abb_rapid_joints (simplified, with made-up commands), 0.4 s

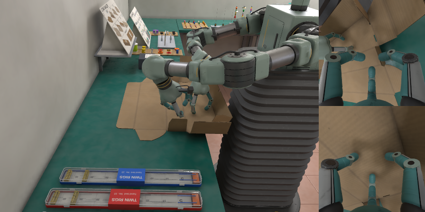R joints 72 10 -94 104 -143 106 121, 391 25 816, 0 0 -100, -50 86 0, 69, tips 0 -44 146, 38 21 145, -35 21 145. L joints 86 35 -97 70 -101 116 89, 490 211 915, -45 -24 -86, -11 97 -22, 34, tips 0 25 133, 22 -13 132, -22 -13 132. Torso joints 369. Base. Camera 582 1081 1436, -1 -86 -50, -100 -1 2
T_ROB_R: MoveAbsJ [71.5,10.5,-94.0,104.2,-142.9,106.0,121.1], v10, fine, tool0;
T_ROB_R: g_MoveTo 69.3;
T_ROB_R: Set_thumb [0.0,-43.8,145.7];
T_ROB_R: Set_index [37.9,20.9,145.4];
T_ROB_R: Set_middle [-34.9,21.5,145.1];
T_ROB_L: MoveAbsJ [85.7,35.2,-96.7,70.4,-101.3,115.9,88.9], v10, fine, tool0;
T_ROB_L: g_MoveTo 34.1;
T_ROB_L: Set_thumb [0.0,25.1,132.7];
T_ROB_L: Set_index [21.6,-12.6,132.4];
T_ROB_L: Set_middle [-21.6,-12.5,132.1];
Set_torso [368.5];
Set_base [0.0,0.0,0.0];

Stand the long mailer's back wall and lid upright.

T_ROB_R: MoveAbsJ [70.0,10.4,-94.8,103.0,-143.9,104.6,121.2], v20, fine, tool0;
T_ROB_R: g_MoveTo 73.4;
T_ROB_R: Set_thumb [0.0,-37.8,145.8];
T_ROB_R: Set_index [33.8,26.9,147.4];
T_ROB_R: Set_middle [-48.9,22.4,147.3];
T_ROB_L: MoveAbsJ [80.6,32.9,-96.9,66.1,-101.9,111.8,88.1], v150, fine, tool0;
T_ROB_L: g_MoveTo 34.4;
T_ROB_L: Set_thumb [0.0,25.3,132.8];
T_ROB_L: Set_index [21.9,-12.7,132.6];
T_ROB_L: Set_middle [-21.9,-12.6,132.2];
Set_base [0.0,0.1,0.0];
